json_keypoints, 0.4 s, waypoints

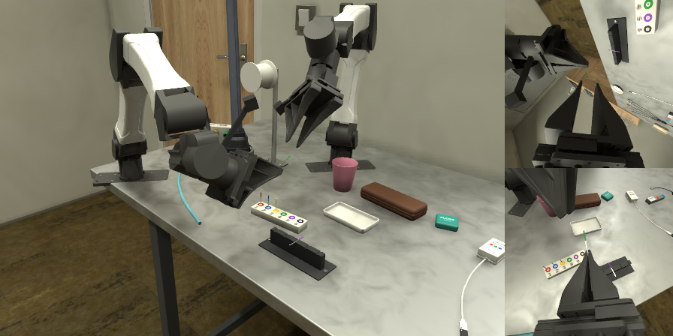R 407 40 156, -19 83 -52, 92 34 21, 1. L 361 81 199, 69 -37 -62, 2 87 -49, 22. Camera 1060 -93 453, -91 12 -40, 13 99 0
{"right": {"points": [430.5, -60.5, 218.0, 397.8, 36.1, 153.9, 416.6, 43.1, 158.1]}, "left": {"points": [277.5, 125.6, 273.4, 361.1, 99.6, 188.7, 360.2, 63.0, 209.4]}}

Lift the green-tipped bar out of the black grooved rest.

{"right": {"points": [423.8, -67.4, 224.6, 389.3, 33.5, 168.7, 407.9, 39.9, 172.5]}, "left": {"points": [278.4, 118.8, 282.2, 366.5, 94.3, 201.6, 371.0, 61.6, 227.4]}}
